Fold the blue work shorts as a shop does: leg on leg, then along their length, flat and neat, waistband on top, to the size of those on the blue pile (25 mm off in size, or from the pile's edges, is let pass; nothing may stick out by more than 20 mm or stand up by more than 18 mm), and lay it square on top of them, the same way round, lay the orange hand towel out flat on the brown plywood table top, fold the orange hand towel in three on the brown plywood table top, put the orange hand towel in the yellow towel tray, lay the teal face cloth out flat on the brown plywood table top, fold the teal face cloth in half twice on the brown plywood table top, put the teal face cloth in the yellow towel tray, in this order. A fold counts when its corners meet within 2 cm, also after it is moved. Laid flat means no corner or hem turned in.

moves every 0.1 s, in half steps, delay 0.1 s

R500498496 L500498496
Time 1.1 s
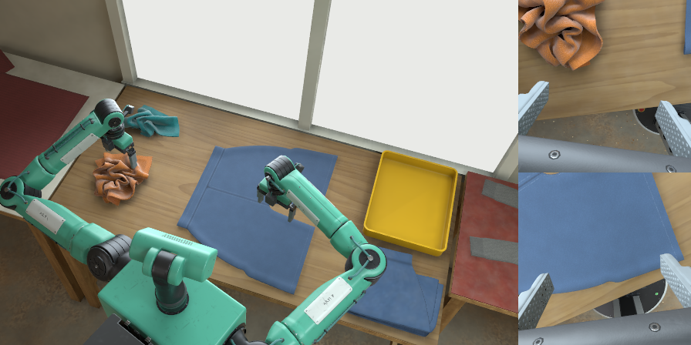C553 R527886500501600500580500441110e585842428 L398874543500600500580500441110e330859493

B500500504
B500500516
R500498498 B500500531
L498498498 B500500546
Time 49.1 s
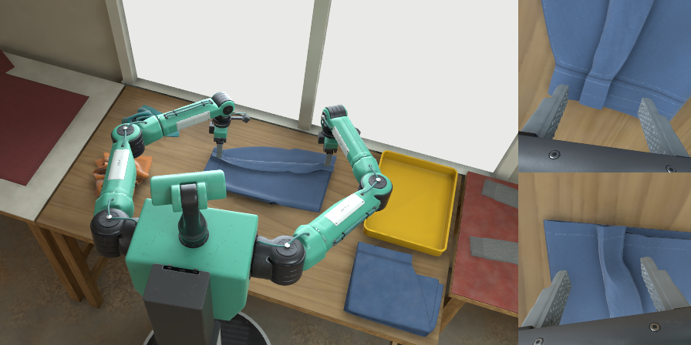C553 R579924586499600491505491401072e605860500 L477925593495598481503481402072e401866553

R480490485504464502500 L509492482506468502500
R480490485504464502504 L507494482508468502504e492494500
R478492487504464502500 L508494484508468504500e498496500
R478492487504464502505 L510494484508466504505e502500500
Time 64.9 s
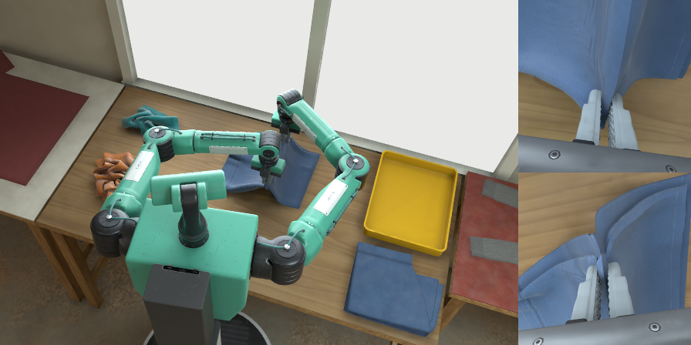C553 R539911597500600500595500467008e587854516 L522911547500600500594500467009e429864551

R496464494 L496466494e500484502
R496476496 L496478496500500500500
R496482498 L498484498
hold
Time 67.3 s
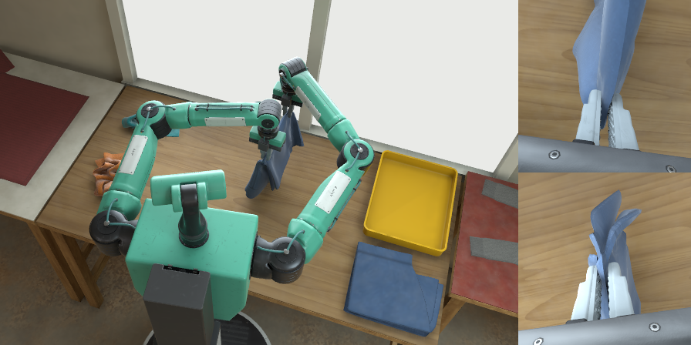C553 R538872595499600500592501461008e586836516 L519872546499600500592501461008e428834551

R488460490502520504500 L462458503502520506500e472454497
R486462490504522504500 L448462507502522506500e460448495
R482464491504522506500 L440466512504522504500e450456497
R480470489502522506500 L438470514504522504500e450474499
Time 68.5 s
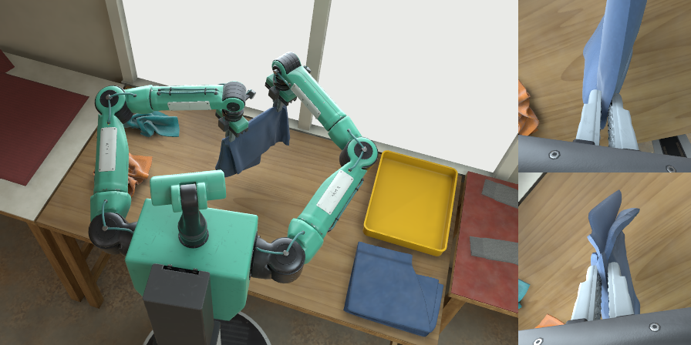C553 R527860589493599509562511423008e587832514 L486860556494599508563511423008e398818549

R472494491502524500500 L447496524502524502500
R470496491502522500500 L447496526502522502500
R470496491502522502500 L449496525502522502500e454504493
R476496491502520502500 L457496523502520502500
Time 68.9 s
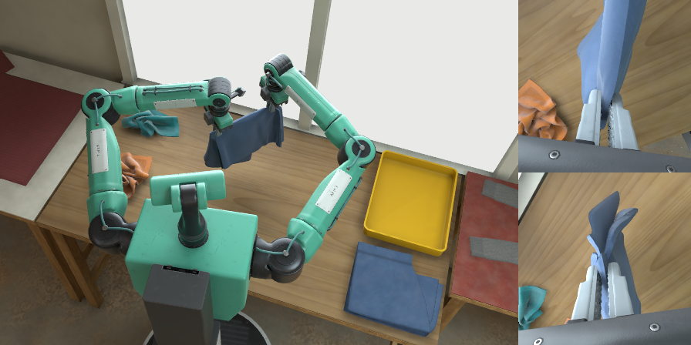C553 R521860588494599511548513413008e586831516 L475860562494599511549512413008e387820548

R480496493502516502500 L465496519502516502500
R486498494500510500500 L476498511502510502500
R492498496500506500500 L486498506502506502500
L494498502
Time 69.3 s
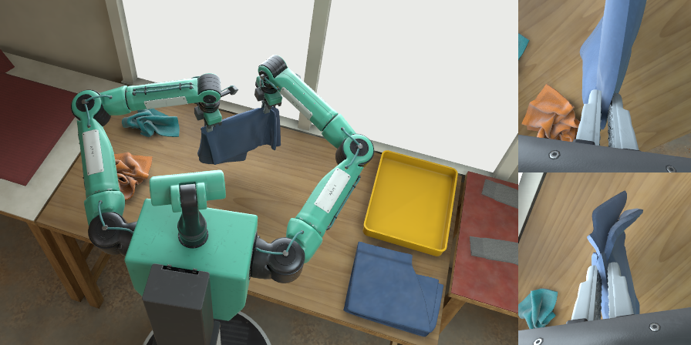C553 R517860587494599512541514410008e584830516 L470860565494599513541514410008e382821547

hold
hold
hold
hold
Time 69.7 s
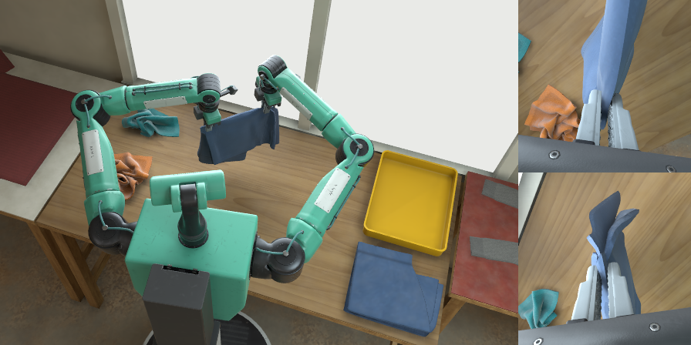C553 R517860587494599513541514410008e584830516 L469860565494599513541514410008e382821547

hold
hold
R500496496 L500496496
hold
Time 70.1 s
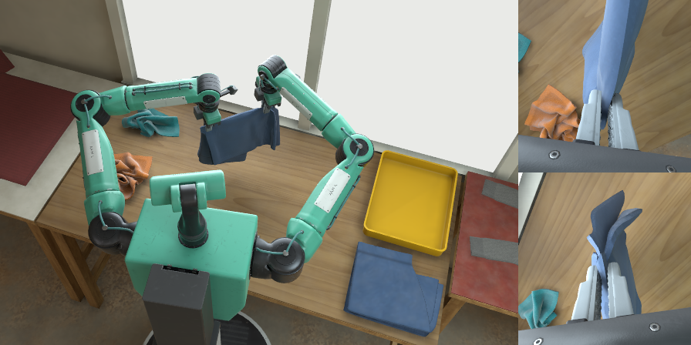C553 R517860587494599513541514410008e585830516 L469859565494599513541514410008e382821547

hold
hold
hold
hold
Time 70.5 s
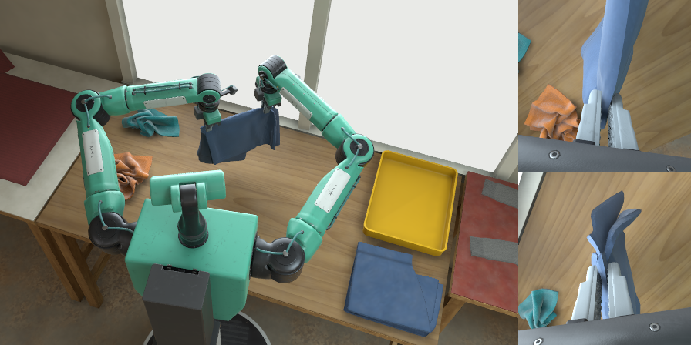C553 R518859587494599513541514410008e585830516 L469859565494599513541514410008e382821547

hold
hold
hold
hold
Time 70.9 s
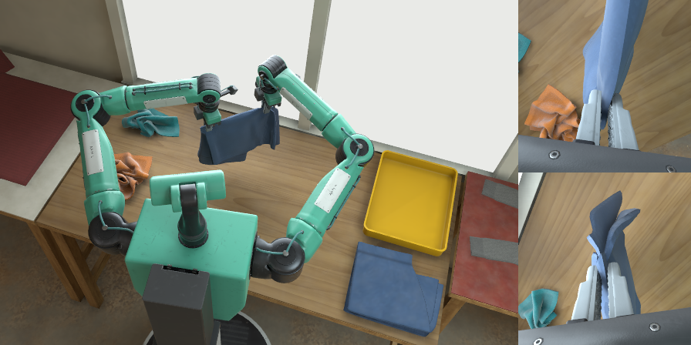C553 R518859587494599513541514410008e585830516 L470859565494599513541514410008e382821547

hold
hold
hold
hold
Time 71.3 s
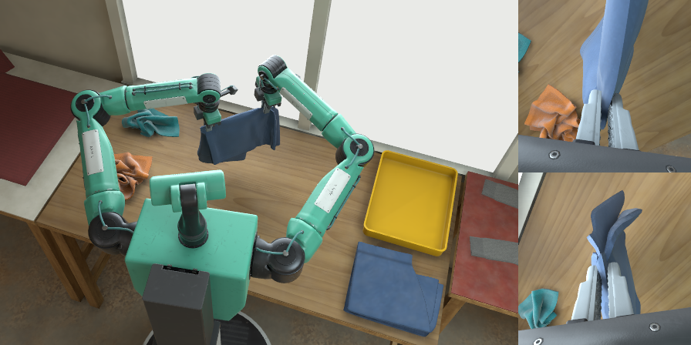C553 R518859587494599513541514410008e585830516 L470859565494599513541514410008e382821547

hold
hold
hold
hold
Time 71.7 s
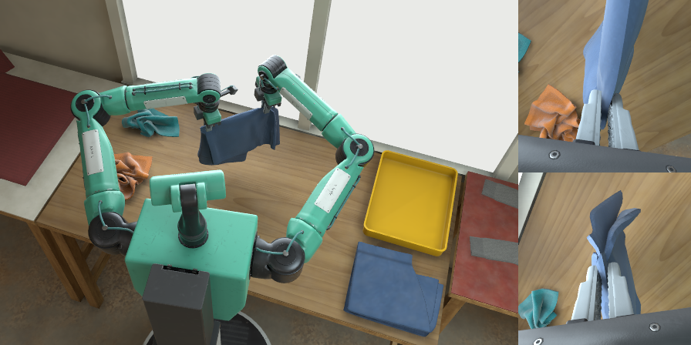C553 R518859587494599513541514410008e585830516 L470859565494599513541514410008e382821547

hold
hold
hold
hold
B499498497
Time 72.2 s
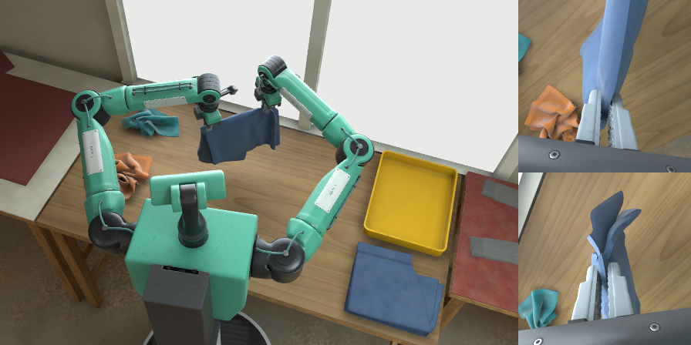C553 R518859587494599513541514410008e585830516 L469859565494599513541514410008e382821547

B495493488
B490486475
R508496492 B486478462
B481472451
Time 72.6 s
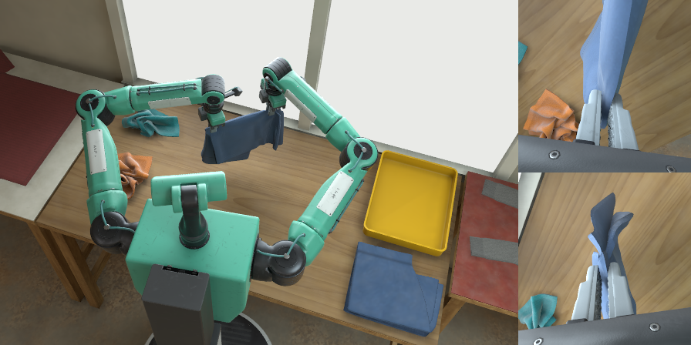C553 R528860581495599513536513408008e595830503 L479860562495599513536514408008e395821548

B477467442
B473463434
B471460428
B469457423
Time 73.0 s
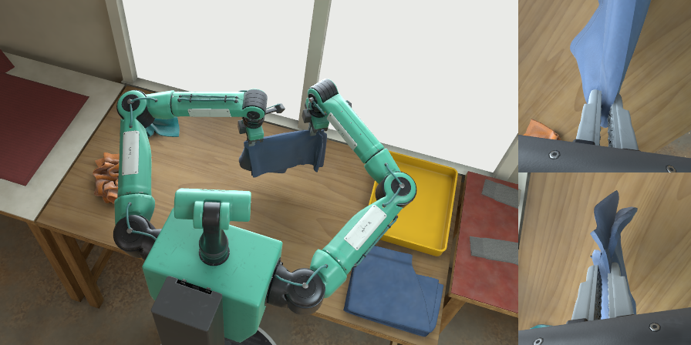C553 R568860554497599513519514403008e620830464 L516859544497599514519514403008e432821545

B468456421
B468457422
L496498498 B469458424
B472461429
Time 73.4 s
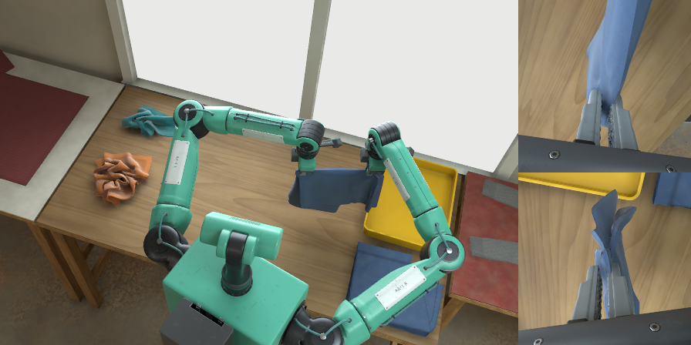C553 R610860510500599514496514401008e640830410 L557859512500599514496514401008e475821533

B475465436
B478469445
B482474455
B487481466
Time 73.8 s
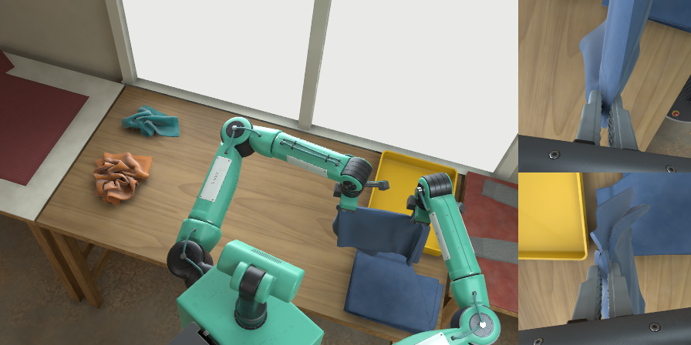C553 R635859470503599514478514403007e646830370 L583859481503599514479514403008e504821518

B492488478
L494500504498500500500 B497495490
hold
L496498504
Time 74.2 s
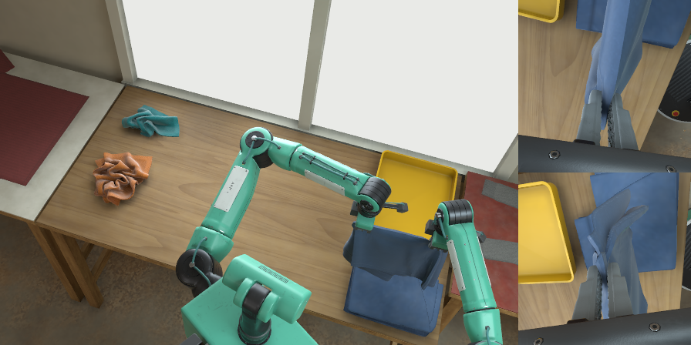C553 R641859457503599514473514405007e646830360 L590859471503599513473514405008e511821514

hold
hold
hold
hold
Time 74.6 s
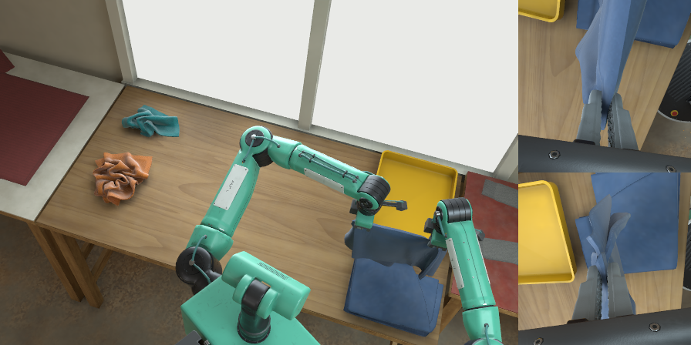C553 R640859457504599513473514405007e646830360 L590859472504599513473513405008e511821514

hold
hold
hold
hold
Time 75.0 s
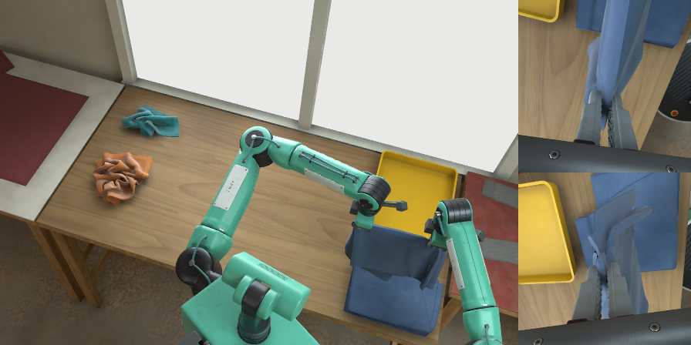C553 R640860457504599513473514405007e646830360 L590859472504599513473513405008e511821514

hold
hold
hold
hold
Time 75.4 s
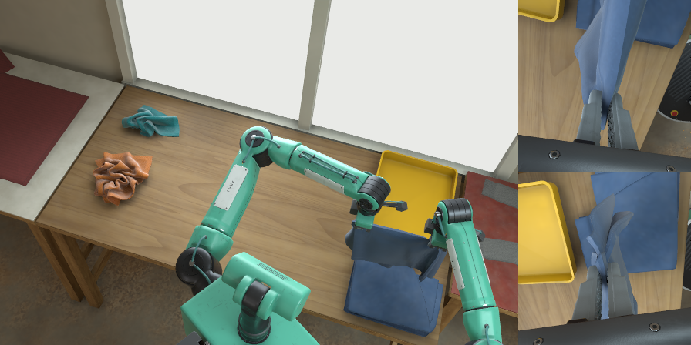C553 R640859457504599513473514405007e646830360 L590859472504599513473513405008e511821514

hold
hold
hold
hold
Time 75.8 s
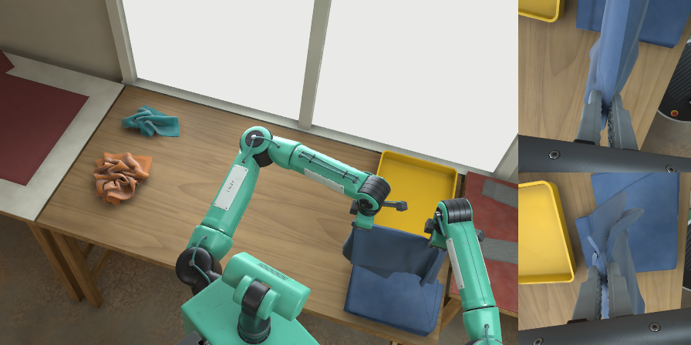C553 R640859457504599513473514405007e646830360 L590859472504599513473513405008e511821514

hold
hold
hold
hold
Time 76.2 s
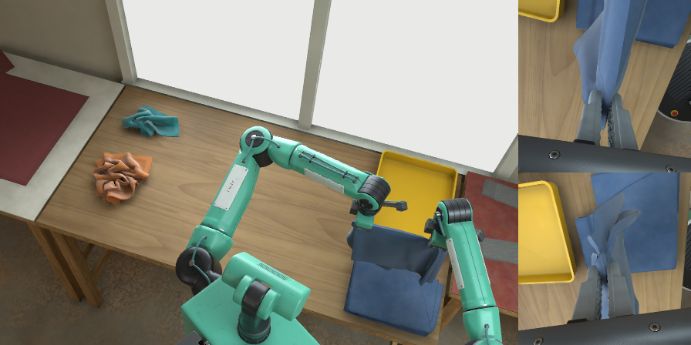C553 R640859457504599513473514405007e646830360 L590859472504599513473513405008e511821514

hold
hold
hold
hold
